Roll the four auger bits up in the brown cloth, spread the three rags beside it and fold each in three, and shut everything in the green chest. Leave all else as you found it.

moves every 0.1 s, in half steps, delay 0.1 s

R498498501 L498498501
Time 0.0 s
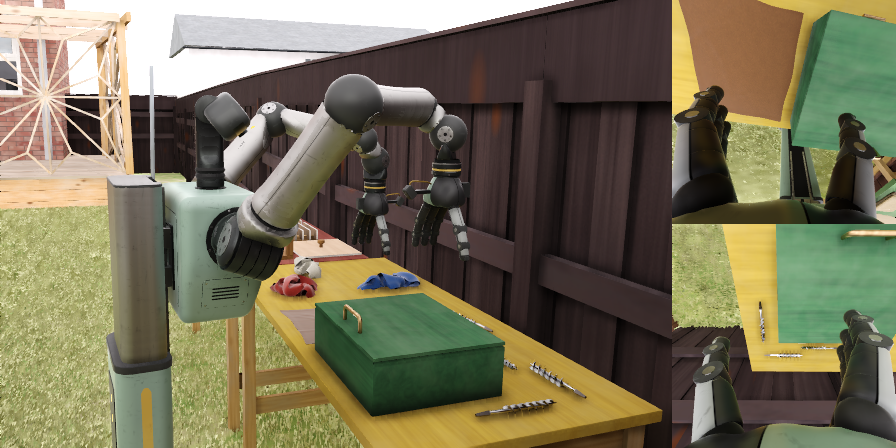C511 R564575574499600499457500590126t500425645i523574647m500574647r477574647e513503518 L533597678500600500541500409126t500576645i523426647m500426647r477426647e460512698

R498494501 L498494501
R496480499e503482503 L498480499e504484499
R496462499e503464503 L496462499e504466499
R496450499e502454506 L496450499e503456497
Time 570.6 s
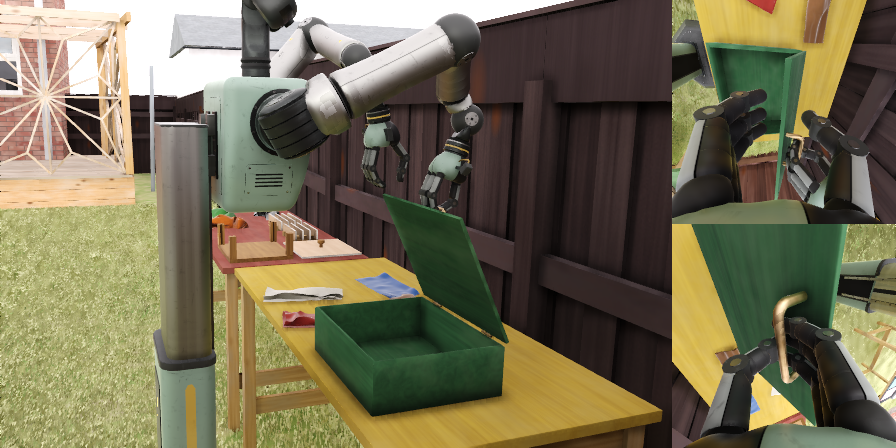C511 R565565622468594488412466468000t500495644i523497643m500507647r477496643e561471562 L541549651520598507592478533038t500528645i523474647m500473647r477474647e488455705

L504522501501500498500t500493498i500504499m500504499r500504499
Rt500517490 L504522501t500498500i500501500m500501500r500502500
R498494494t500517490 L504522499t500496499i500502499m500502499r500503499
L504522499t500501500i500501500m500501500r500501500e514510498
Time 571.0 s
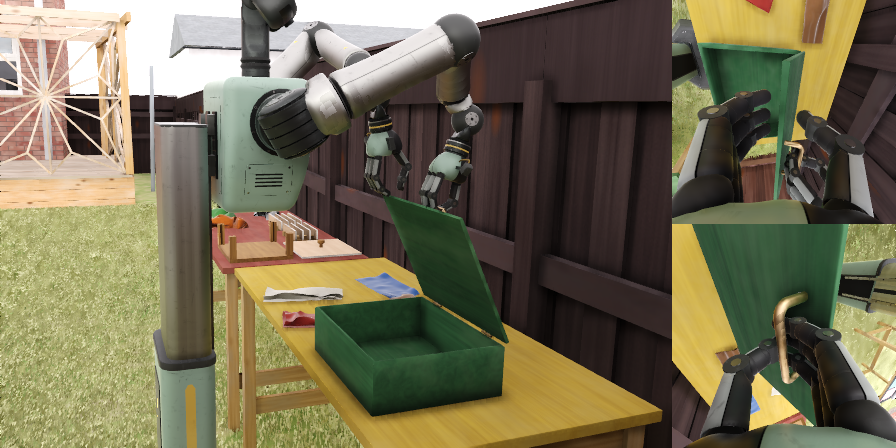C511 R565566622468594488412466468000t500496644i523497643m500508647r477496643e562471562 L543555652521597508592477533030t500524645i523477646m500476646r477477647e491457705

L504524499r500499500e514510498
L501524498r500499500
R501494496 L502524499
L502522499
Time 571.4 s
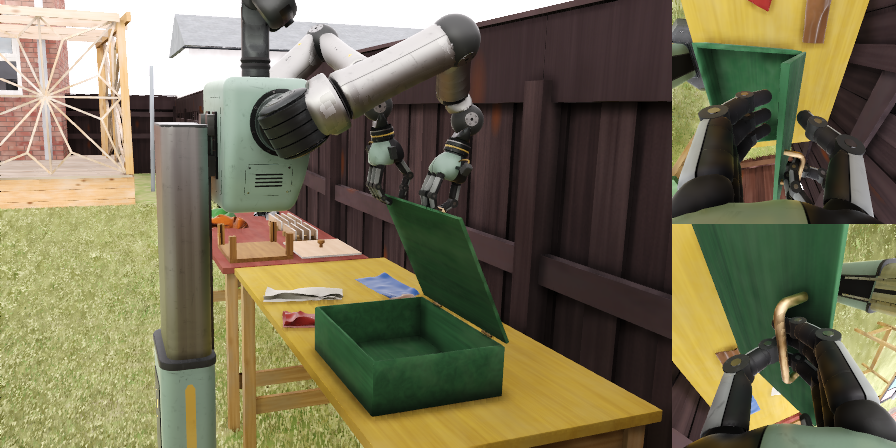C511 R565566622468594489412466468000t500496644i523497643m500508647r477496643e562471562 L544560652521597508592477533030t500525644i523477646m500477646r477477646e494459704

L501514498
hold
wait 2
Rr500498499 Lt500498500i500502500m500503500r500503500
Lt500496500i500504500m500504500r500505500
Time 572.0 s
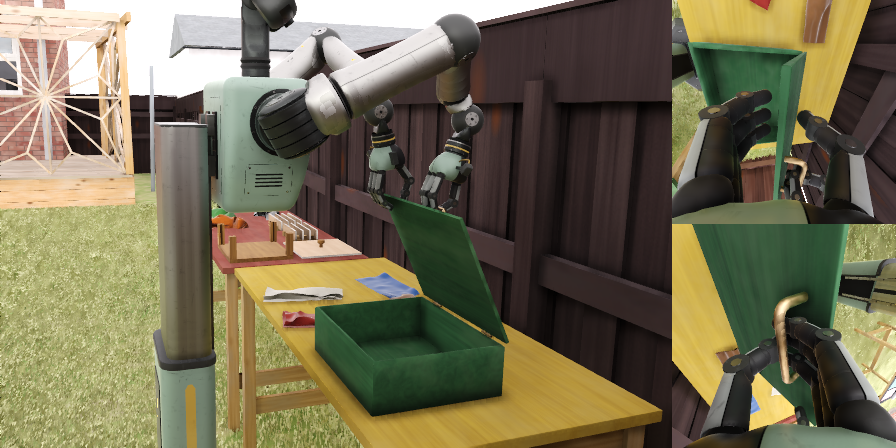C511 R565566622468594489412466468000t500496644i523497643m500508647r477496643e562471562 L545562652521597508592477533030t500525644i523478646m500477646r477477646e495461704

Lm500504500
Lt500496500i500504500m500504500r500505500
Lt500496500i500504500m500504500r500505500
Li500504500m500504500r500505500
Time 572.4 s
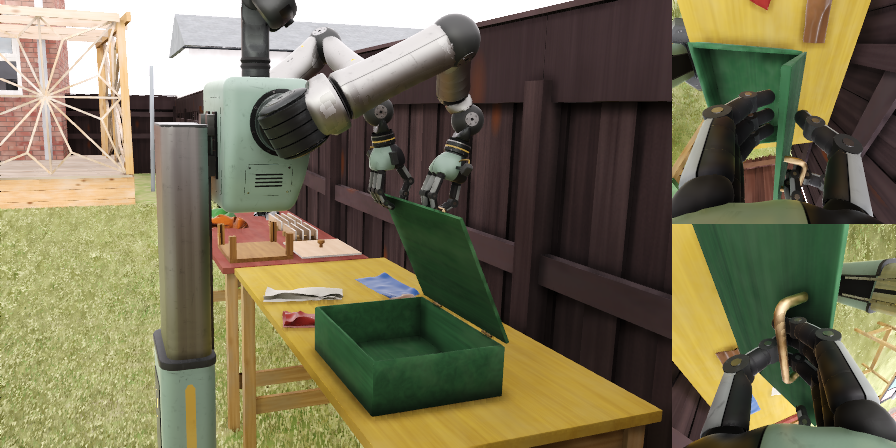C511 R565566622468594489412466468000t500496644i523497643m500508647r477496643e562471562 L545562652521597508592477533022t500521644i523482646m500482646r477482646e495461704

Lt500496500i500504500m500504500r500505500
Lt500496500i500504500m500504500r500505500
Li500504500m500504500r500505500
Lt500496500i500504500m500504500r500505500
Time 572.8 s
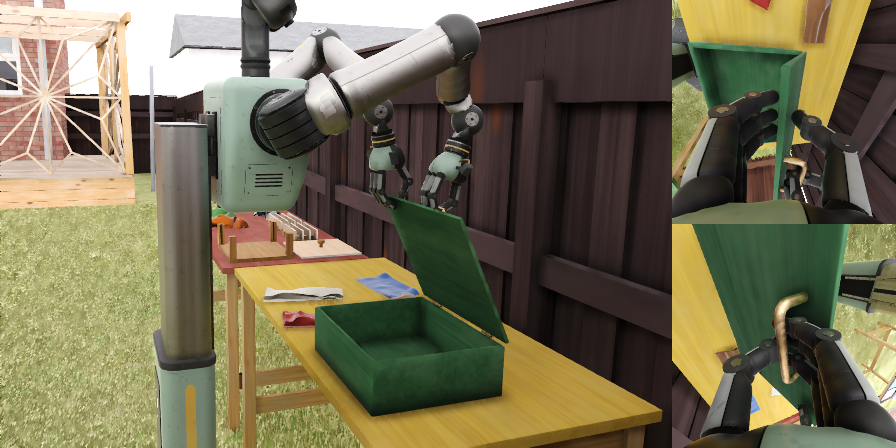C511 R565566622468594489412466468000t500496644i523497643m500508647r477496643e562471562 L545562652521597508592477533013t500517644i523486646m500486646r477488647e495461704

Lt500496500i500504500m500504500r500505500
Li500504500m500504500r500500499
Lt500501500i500504500m500504500r500499499
Lt500499500i500499500m500500499r500502499
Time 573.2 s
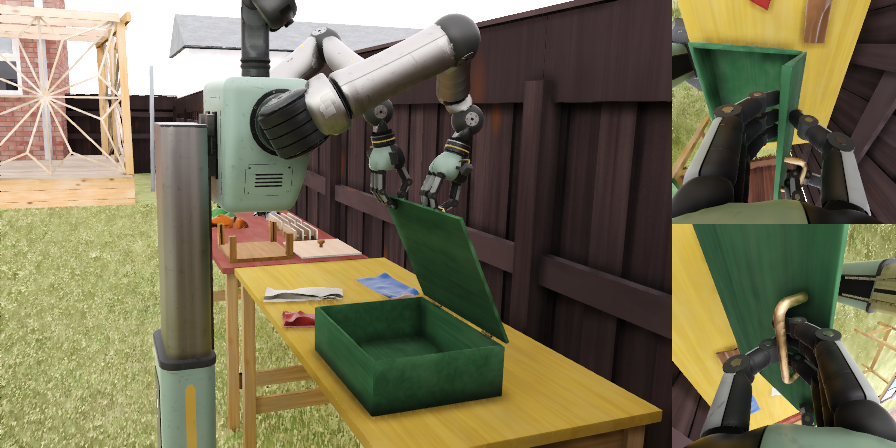C511 R565566622468594489412466468000t500496644i523497643m500508647r477496643e562471562 L545562652521597508592477533007t500515645i523490647m500490647r477489646e495461704

Lt500493497i500503498m500503498r500507498
Lt500485494i500506497m500506497r500510497
Lt500481491i500509496m500509496r500511496
Lt500483492r500511496
Lm500509497
Li500509496
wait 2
R498500494t500509495i500499499m500492497r500499499
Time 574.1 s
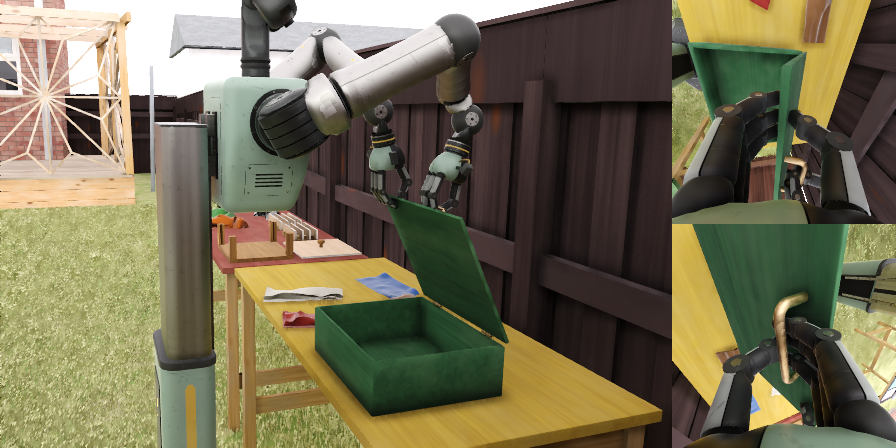C511 R565566622468594489412466468000t500496644i523497643m500508647r477496643e561471562 L545562652521597508592477533004t500513644i523491646m500491646r477491647e495461704

R498502494t500499500i500499500m500499500r500499500
R499500496i500501500m500501500r500501500
R501500498t500499500
Rt500499499i500502500m500501499r500502500
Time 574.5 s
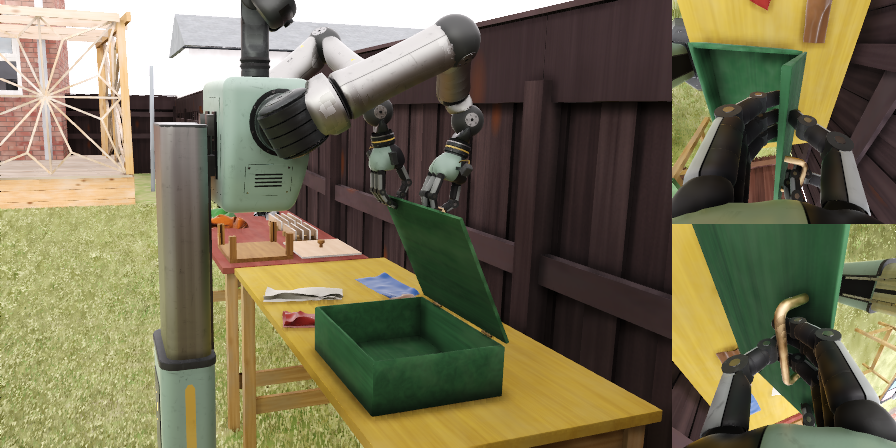C511 R565566622468594489411466468000t500494644i523497643m500510648r477497643e562472562 L544562652521597508592477533004t500513644i523491646m500491646r477491647e495461704

Ri500502500r500502500
R499498498t500495500i500507501m500504500r500506501
R499496498t500491501i500513502m500506499r500513502
R499494498t500487502i500516503m500509500r500517503
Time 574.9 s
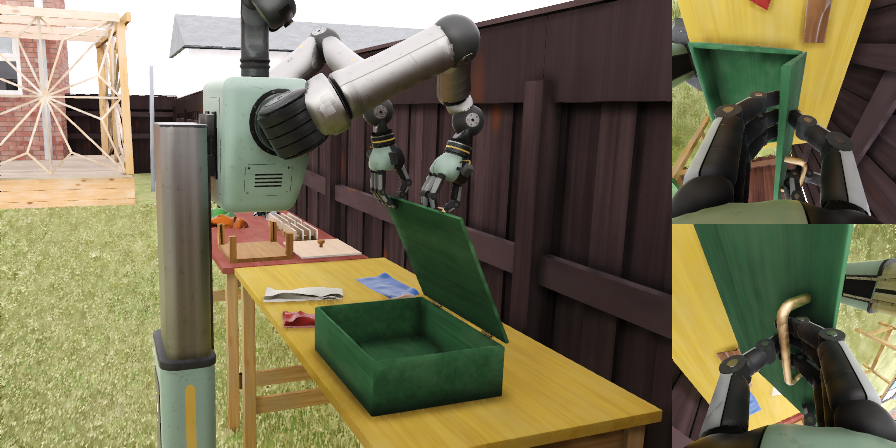C511 R566566622468594489411466468004t500491644i523503644m500513647r477503644e562472562 L545562652521597508592477533004t500513644i523491646m500491646r477491647e495461704

R499492498t500488501i500515502m500508499r500516502 Li500508497r500512495
R499494498i500511502m500505500r500511502
hold
Rr500503501
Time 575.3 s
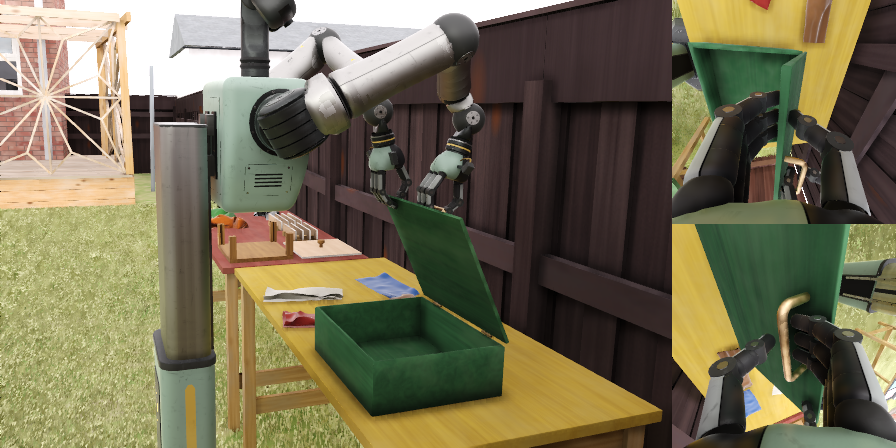C511 R566565622468594489411466468022t500480645i523518646m500520647r477518646e561471563 L544562652521597508592477533004t500513644i523491646m500491646r477491647e495461704

Rr500502500
R499496498
R504480501
R509462504
R511454503501500502500
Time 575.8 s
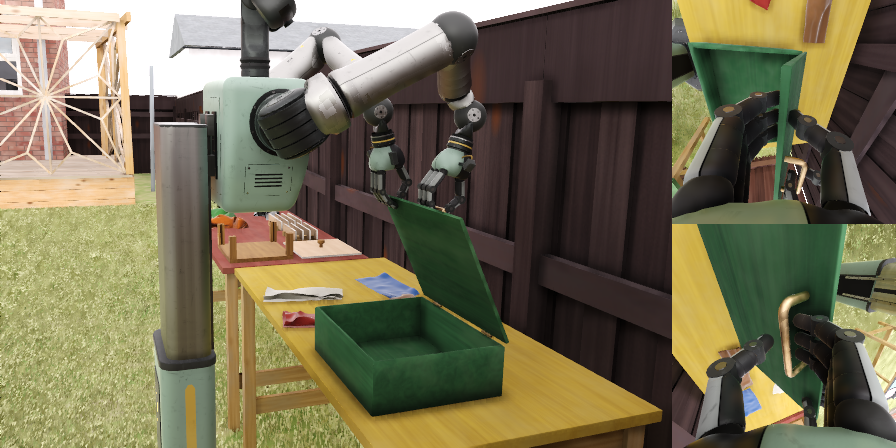C511 R568561623468594489411466468023t500479645i523519647m500520647r477520646e560469564 L545562652521597508592477533004t500513644i523491646m500491646r477491647e495461704

R508454500500500500500e474466519
R503458495500500494500e472458503
R499460490503500489500e479462483
R496460486505500486500
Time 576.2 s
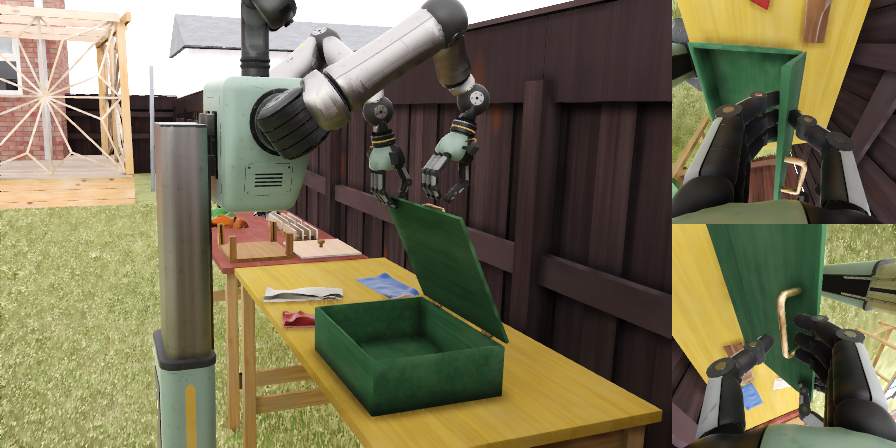C511 R569551622473596490410471468023t500479645i523519647m500520647r477520646e555461563 L545562652521597508592477533004t500513644i523491646m500491646r477491647e495461704

R494460485507500486500
R491466482507500486500
R487470481505500486500
R480476478503500489500
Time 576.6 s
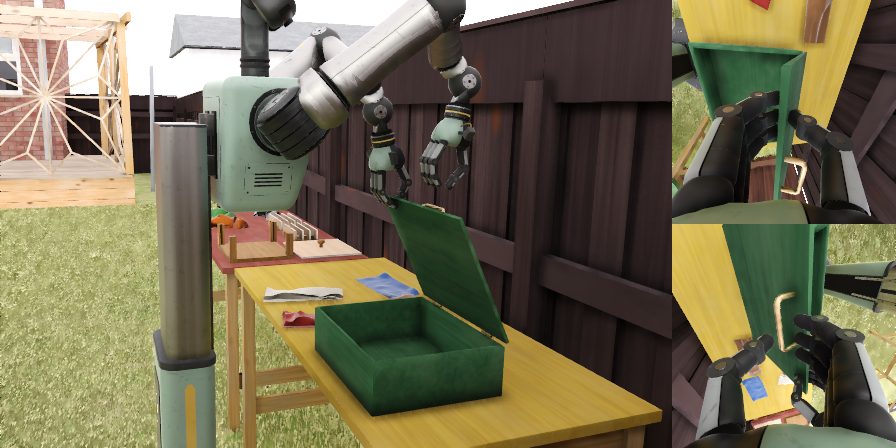C511 R568545619482598494408481467023t500479645i523519647m500520647r477520646e553456554 L544562652521597508592477533004t500513644i523491646m500491646r477491647e495461704

R475482476504500491500
R473488474504500491500
R470492473504500491500
R466494472502500493500
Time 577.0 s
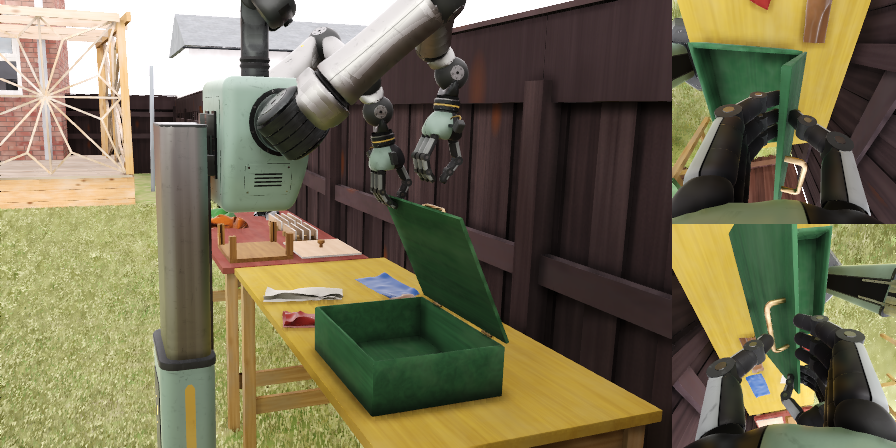C511 R563542614489599496406489467023t500479645i523519647m500520647r477520646e551453544 L545562652521597508592477533004t500513644i523491646m500491646r477491647e495461704

R468494471502500493500
R480496480
hold
R498498499500500500500 Lr500513494
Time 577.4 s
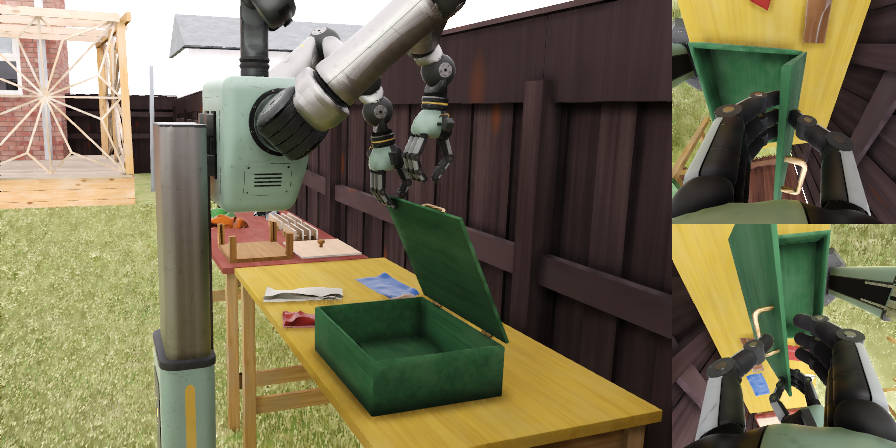C511 R559542611493600498406492466023t500479645i523519647m500520647r477520646e551453539 L544562652521597508592477533004t500513644i523491646m500491646r477491647e495461704

hold
hold
L502494499
L507492502499500502500
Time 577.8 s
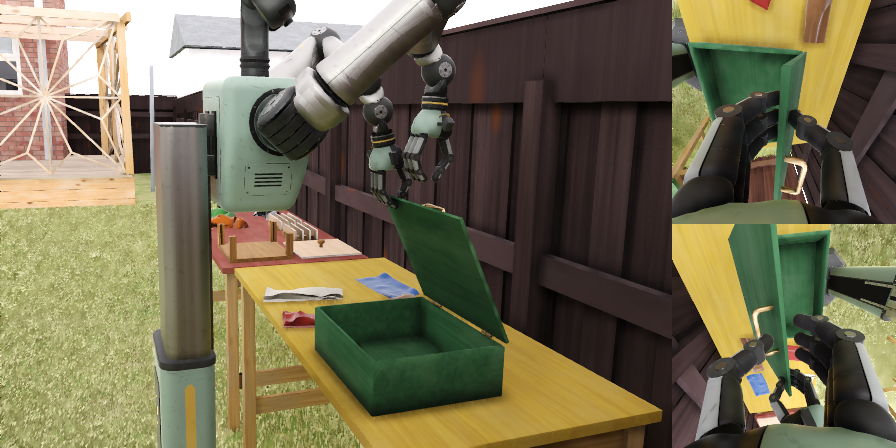C511 R559541611493600498406492467023t500479645i523519647m500520647r477520646e551453539 L545562652521597508592477533004t500513644i523491646m500491646r477491647e495461704

L516490504
L522486507499500504500
L532484510498500507500
L541482514498500507500
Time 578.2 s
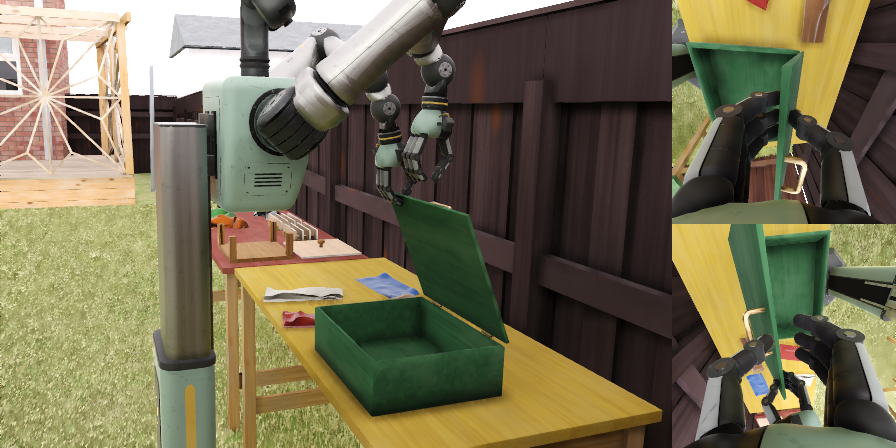C511 R559541611493600498406492467023t500479645i523519647m500520647r477520646e551453539 L550560654518598506593481533004t500513644i523491646m500491646r477492646e496461705

L547482515498500507500
R498500499 L550482516496500507500e514500484
L550484516496498507500
L550486516498498507500
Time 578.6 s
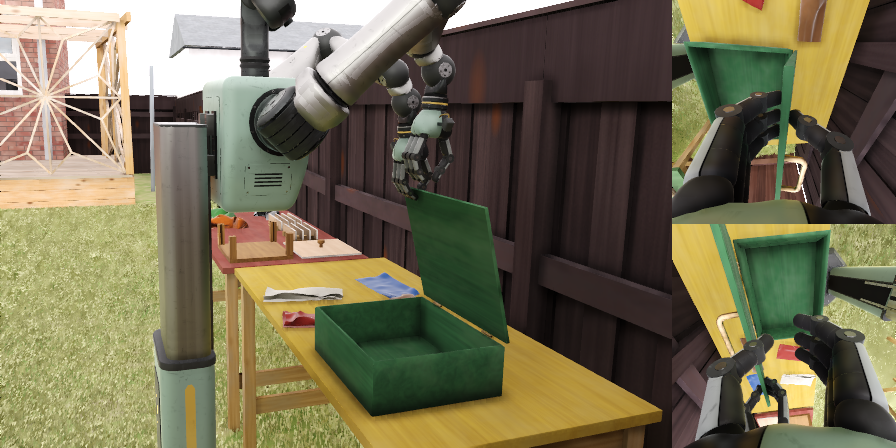C511 R559542611493600498406492467023t500479645i523519647m500520647r477520646e551453539 L561557658511599504594488533004t500513644i523491646m500491646r477492646e499461702

L547490515498500507500
L547492515498500507500
R498498499 L543494514497500505500
L538494513499500504500
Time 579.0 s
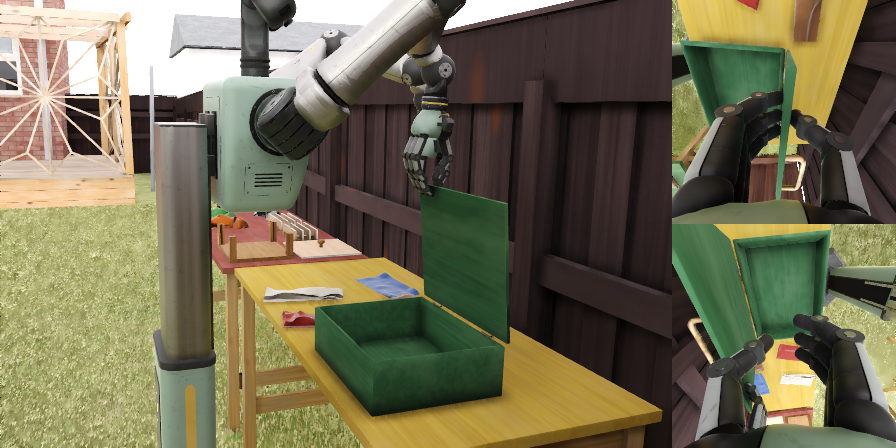C511 R559542611493600498406492466023t500479645i523519647m500520647r477520646e551453539 L571556662506600501594494533004t500513645i523492646m500492646r477492646e504463697

L534496510499500504500
L529498507499500504500
L519498503
L511498501i500506498m500507497
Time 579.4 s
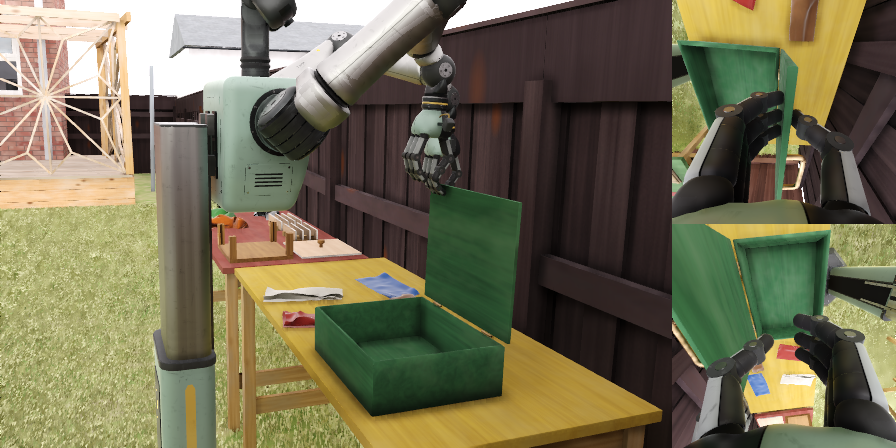C511 R559542611493600498406492466023t500479645i523519647m500520647r477520646e551453539 L578556664502600501594498533004t500513645i523492646m500492646r477492646e508465692

hold
L499496498500498500500
hold
hold
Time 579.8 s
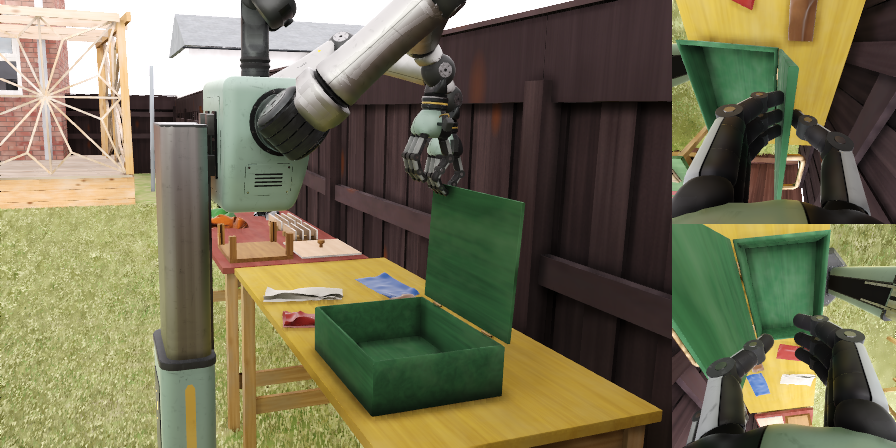C511 R559542611493600498406492466023t500479645i523519647m500520647r477520646e551453539 L579556664501600500594499534004t500514645i523492646m500492646r477492646e509465692

hold
L501498498
L506500498
L508500498
L508502500500500500500
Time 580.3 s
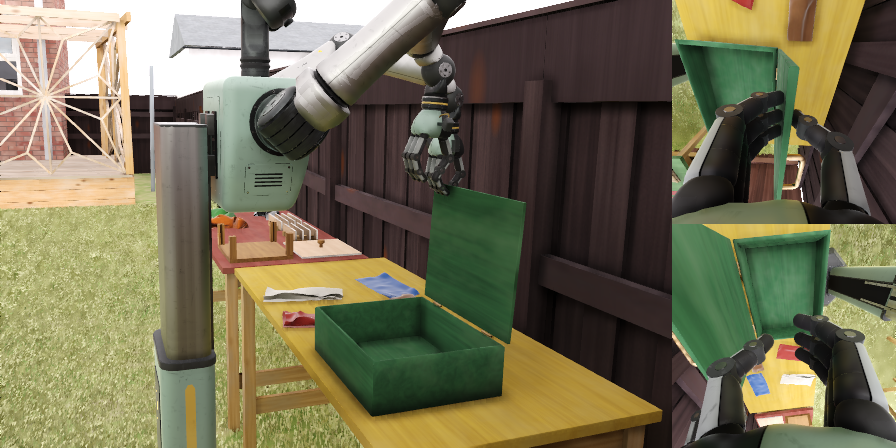C511 R559542611493600498406492467023t500479645i523519647m500520647r477520646e551453539 L580556665501600501594498534004t500514645i523492646m500492646r477492646e510466691

L508502500
L497496497
L493498496
L495498495
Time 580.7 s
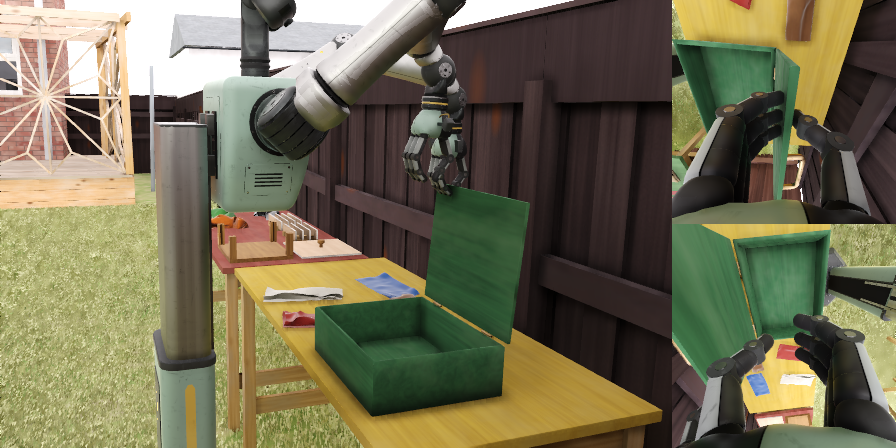C511 R559542611493600498406492466023t500479645i523519647m500520647r477520646e551453539 L581556665501600500594499533004t500514645i523492646m500492646r477493646e510466691

hold
hold
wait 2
L501502496500500500500
L505504497t500482491i500505498m500505498r500511495
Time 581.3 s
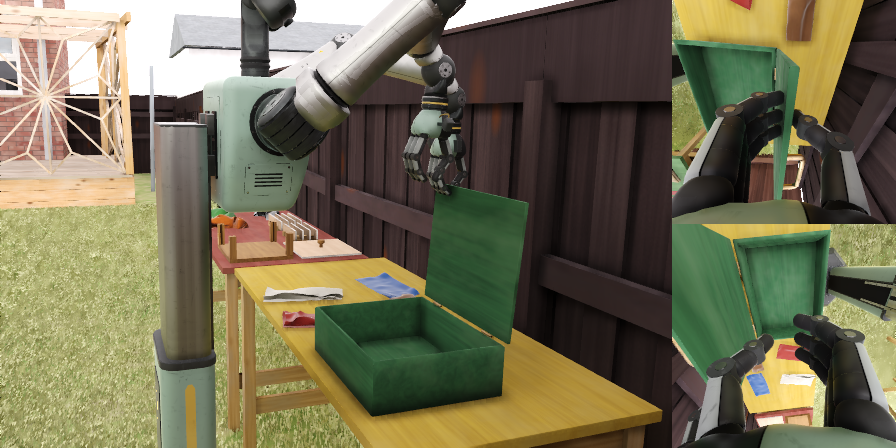C511 R559542611493600498406492467023t500479645i523519647m500520647r477520646e551453539 L581556665501600500594499533004t500514645i523492646m500492646r477493646e510466690

L508504498
L508506500
L508506500499500502500
L499496498500500500500
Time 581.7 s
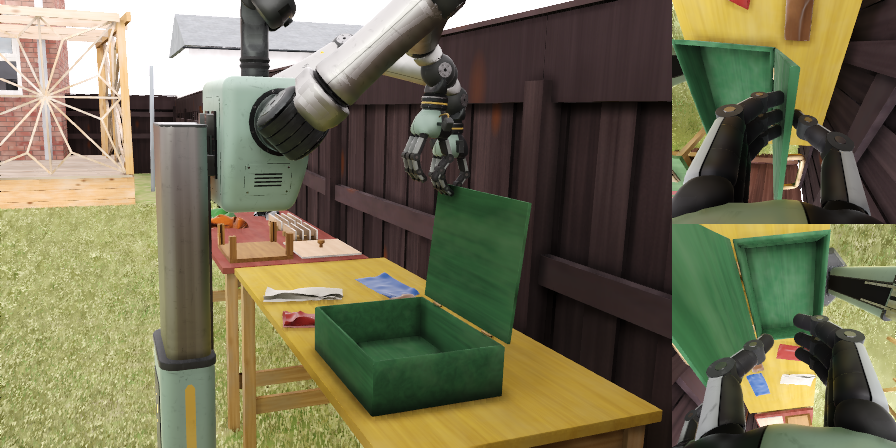C511 R559542611493600498406492466023t500479645i523519647m500520647r477520646e551453539 L583556666501600500594499533004t500514645i523492646m500492646r477493646e512467689

L493496496
hold
hold
hold
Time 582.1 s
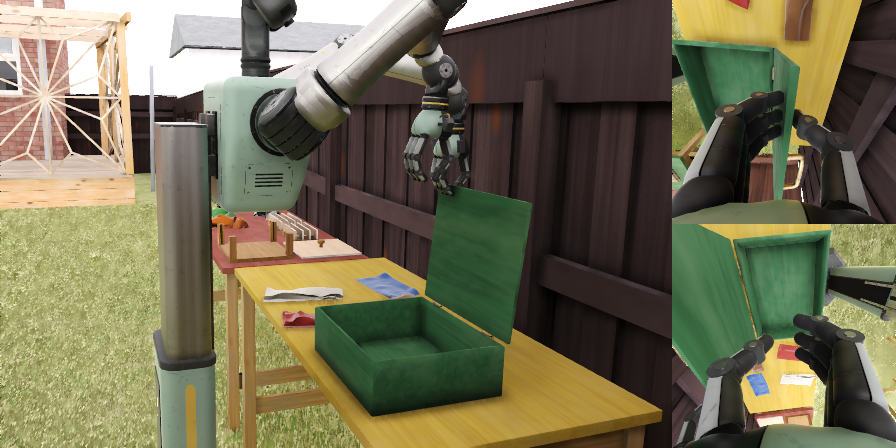C511 R559542611493600498406492467023t500479645i523519647m500520647r477520646e551453539 L583556666501600500594499533004t500514645i523492646m500492646r477493646e511467689

hold
Lr500510496
L499500496t500491496i500502499m500503499r500505498
Lt500501500i500500501m500500501r500501500
Li500499500m500499500r500499500
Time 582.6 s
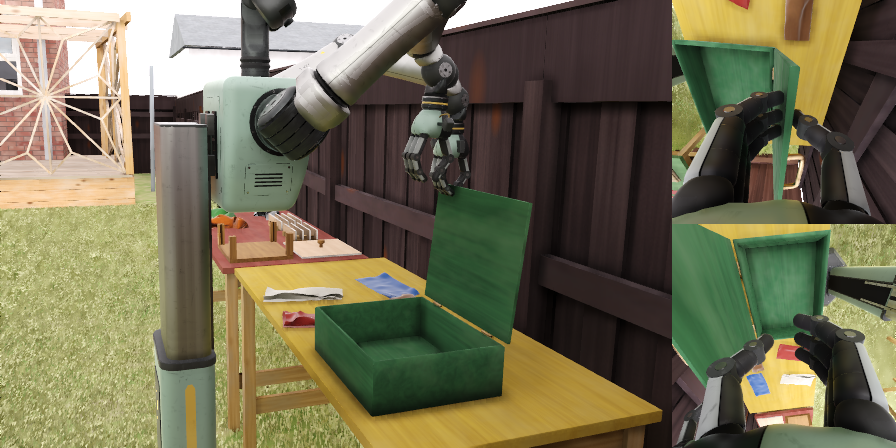C511 R559542611493600498406492467023t500479645i523519647m500520647r477520646e551453539 L583556666501600500594499533006t500515645i523491646m500492646r477492646e511467689

hold
Lt500500499i500499500m500499500r500499500
Lt500501500i500498500m500498500r500498500
Lt500505500i500494500m500494500r500494500
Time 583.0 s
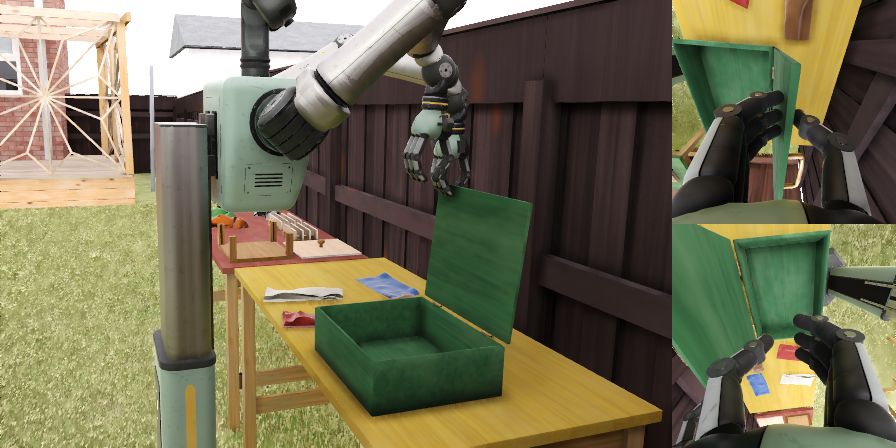C511 R559542611493600498406492467023t500479645i523519647m500520647r477520646e551453539 L583556665501600500594499533009t500517645i523490646m500490646r477491646e511467689

Lt500508499i500491500m500491500r500490500
Li500492500m500491500
L496498501t500504500i500494501m500494501
Lr500497501
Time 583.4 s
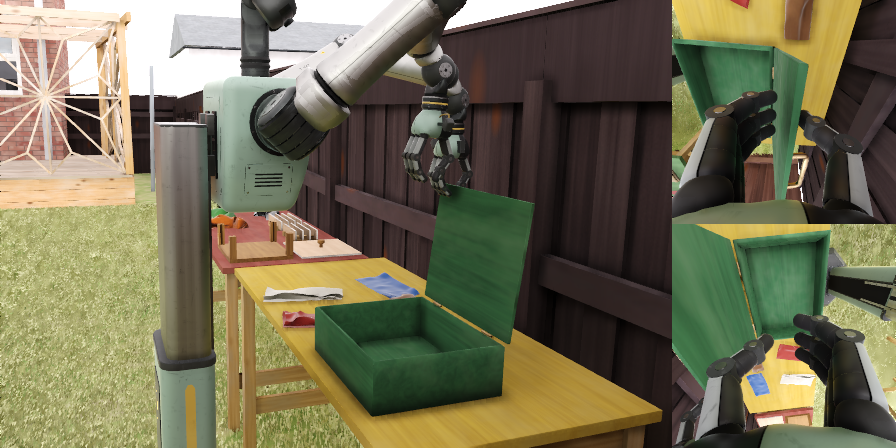C511 R559542611493600498406492467023t500479645i523519647m500520647r477520646e551453539 L583556665501600500594499533025t500524645i523482646m500481646r477482646e511467689

hold
Li500499500
Lt500499500
hold
L498502501t500498500
L502504499501498502500
L506504500
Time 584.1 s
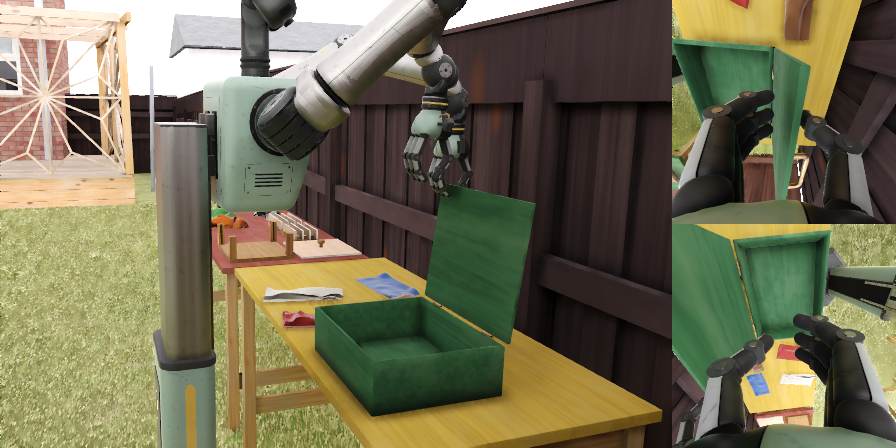C511 R559542611493600498406492467023t500479645i523519647m500520647r477520646e551453539 L583557666500600500594500534026t500524645i523480647m500480647r477480647e512467689

L507500502
L507500504498500501500
L507500504
L507500504
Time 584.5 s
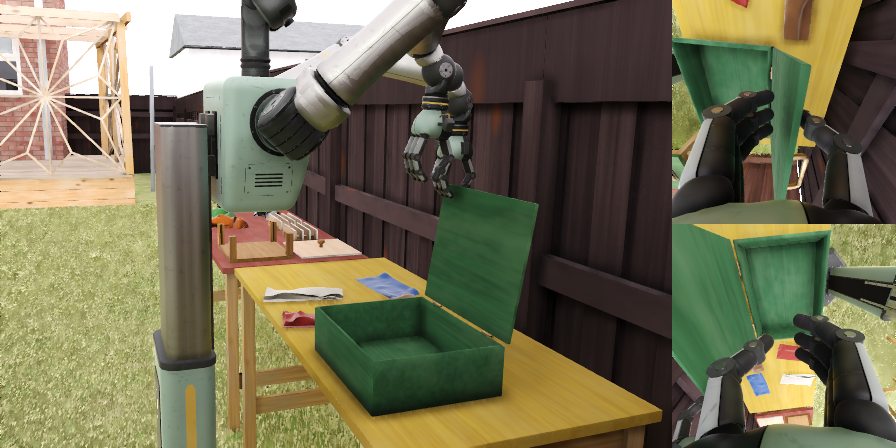C511 R559542611493600498406492467023t500479645i523519647m500520647r477520646e551453539 L586557666500600500594501534025t500523645i523480647m500480647r477480647e514468687

L507500502501500502500t500499499
L507500502
L507502502
L507502504
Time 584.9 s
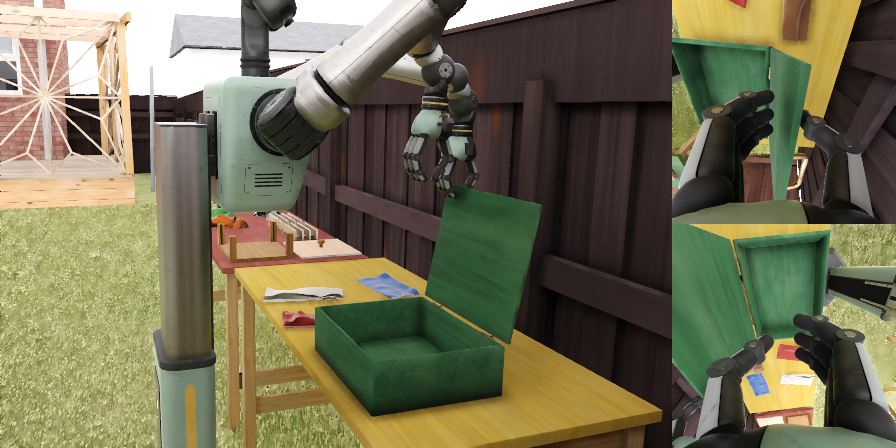C511 R559542611493600498406492466023t500479645i523519647m500520647r477520646e551453539 L588558667499600500594501534025t500523645i523480647m500480647r477480647e515470684

L507500504498500501500
L507500502499500502500
L507500502
L507500502
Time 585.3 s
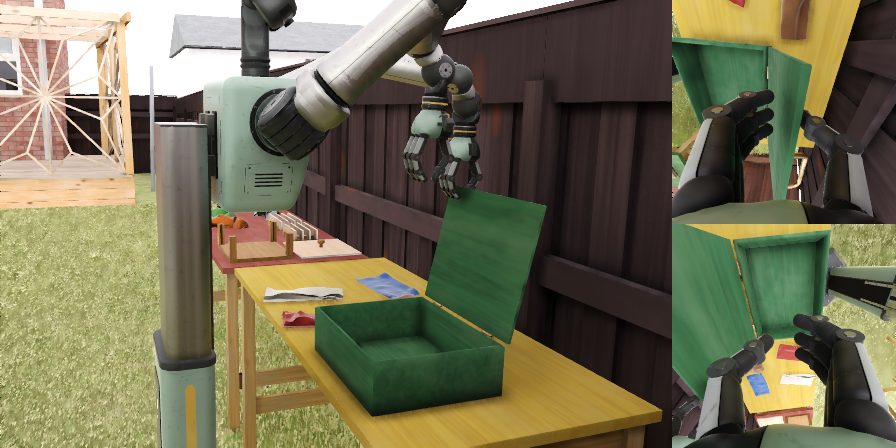C511 R559542611493600498406492467023t500479645i523519647m500520647r477520646e551453539 L591558668497600499594503534025t500523645i523480647m500480647r477480647e517471682

L505502505
L505502505
L507500504t500500501
L507500504
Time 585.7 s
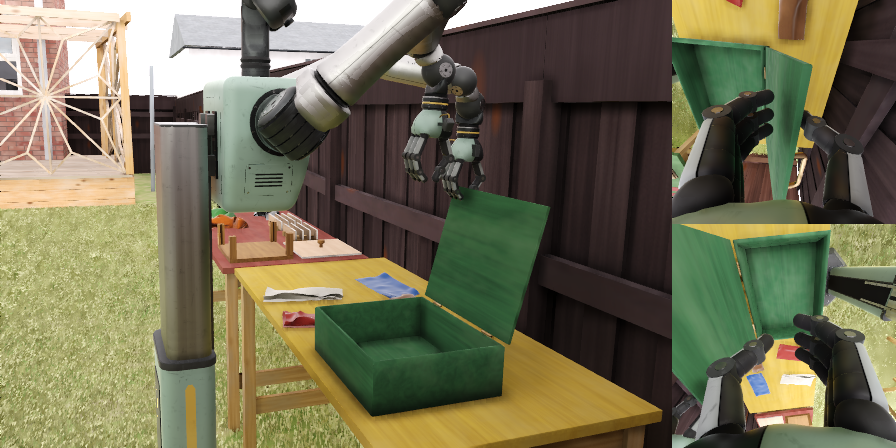C511 R559542611493600498406492467023t500479645i523519647m500520647r477520646e551453539 L593559669497600499594503534025t500523645i523480647m500480647r477480647e519472680

L507502502
L507502502t500499500
L505502503
L505502505
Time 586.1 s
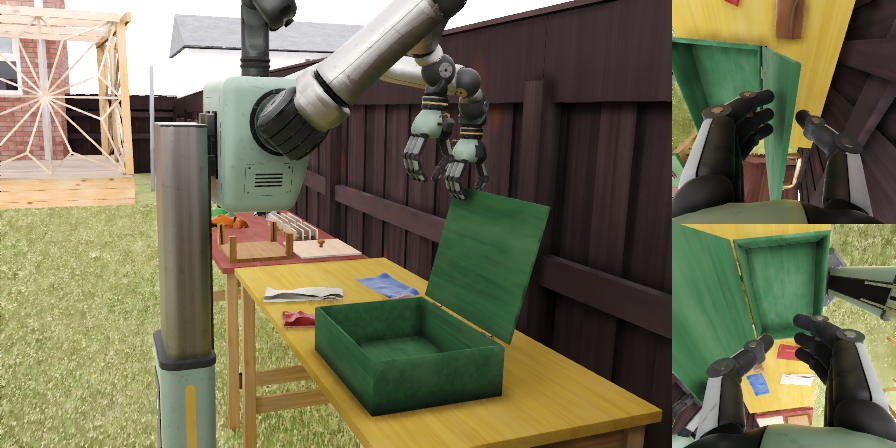C511 R559542611493600498406492467023t500479645i523519647m500520647r477520646e551453539 L595560670497600499594503534025t500523645i523480647m500480647r477480647e520474678

L507502504
L507502504
L507502502
L494498500
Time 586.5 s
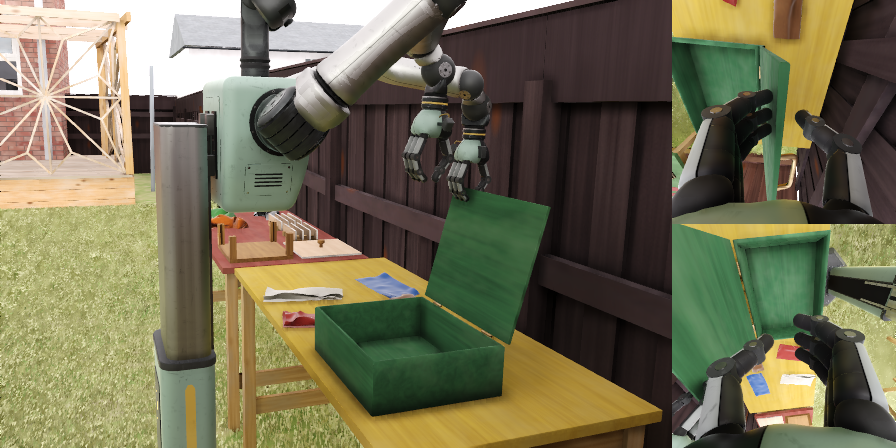C511 R559541611493600498406492466023t500479645i523519647m500520647r477520646e551453539 L597560670497600499594503534027t500522645i523478647m500478647r477478647e522476675

Li500502500m500502499r500503499
Lr500502499
hold
hold
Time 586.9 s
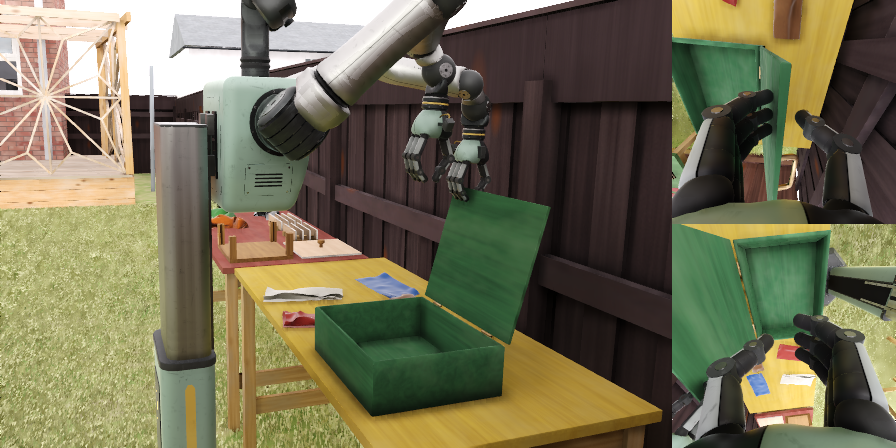C511 R559542611493600498406492467023t500479645i523519647m500520647r477520646e551453539 L596560670497600499594503534026t500522645i523479647m500479647r477479647e521475676

hold
R498512499t500497500i500504500m500503500r500503500 L491498498t500503500i500497500m500497500r500497500
R500526500t500495500i500506500m500505500r500505500 L487494497t500504500i500496500m500496500r500495500
R500532500499500498500t500495500i500505500 L487478497m500496500
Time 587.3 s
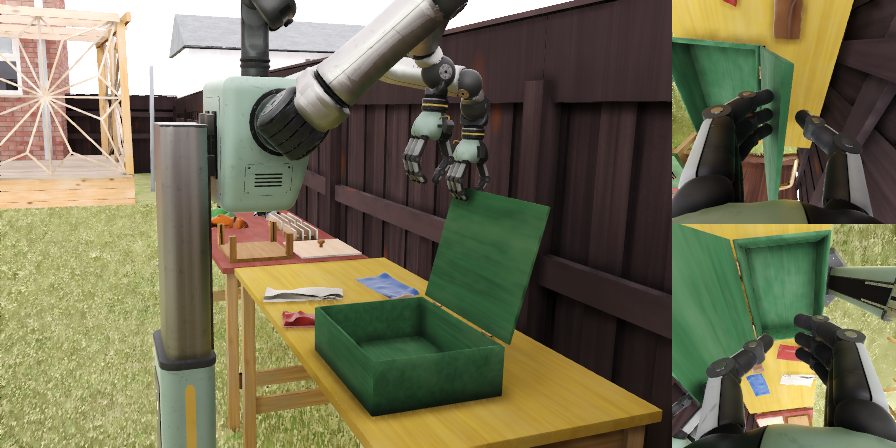C511 R559544610493600498406492466027t500477645i523522647m500522647r477522646e552454539 L595560670497600499594503534029t500524645i523478647m500478647r477477647e520474677

R498530501 L489460499
R498530499501500498500 L487452497r500499500
R498530499 L482454494
R499530498501498498500 L472464489
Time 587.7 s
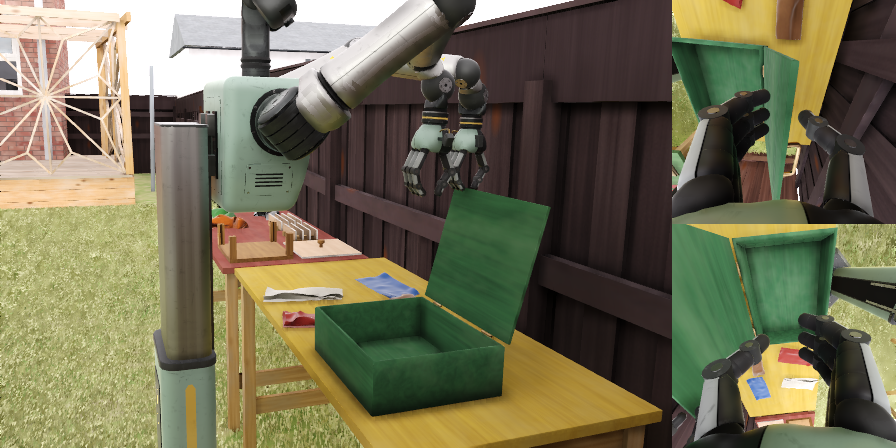C511 R560551610494600498406494466033t500474645i523525647m500525647r477525646e555457540 L593551669498600499594503534033t500526645i523476647m500475647r477475647e518469677

R499532498 L461474485
R500530500 L452484482
R499530502 L445492479499498498500
R500532500501500498500 L442502476
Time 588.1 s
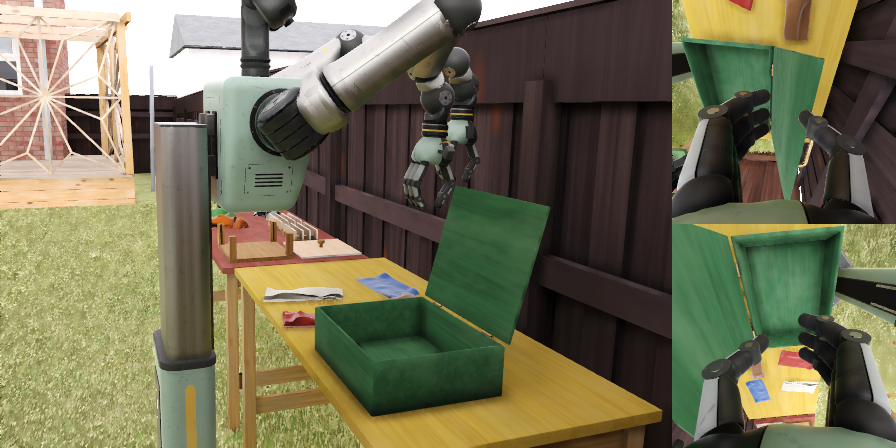C511 R560558610495600498406494466033t500474645i523525647m500525647r477525646e557461541 L584547665498600499594502535034t500526645i523476647m500475647r477475647e511463685

R499530498e508512508 L444514475
R499530498 L445520473500500500500
R500530500501500498500 L447526470
R499532498 L447528472
